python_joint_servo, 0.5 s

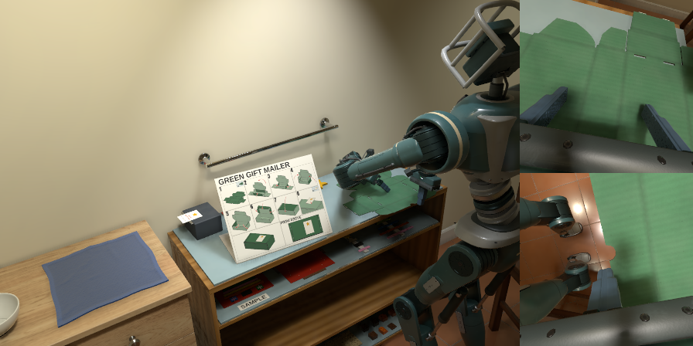R joints 59 31 -100 116 55 -72 1, 297 -48 781, -1 14 -99, 100 -2 -1, 0. L joints 55 23 -80 68 101 -49 -64, 498 -7 787, -1 -68 -73, -100 2 0, 110. Torso joints 420. Base. Camera -778 1234 1765, 79 -42 -46, -50 -86 -7
right.servo_j([1.032, 0.541, -1.743, 2.022, 0.955, -1.249, 0.024])
right.gripper.move(0.000)
left.servo_j([0.959, 0.396, -1.396, 1.190, 1.757, -0.847, -1.124])
left.gripper.move(0.110)
torso.move(0.420)
base.move(0.000, 0.000, 0.000)

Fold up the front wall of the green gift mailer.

right.servo_j([1.105, 0.549, -1.696, 2.035, 1.053, -1.289, -0.006])
left.servo_j([0.955, 0.387, -1.403, 1.174, 1.750, -0.843, -1.124])
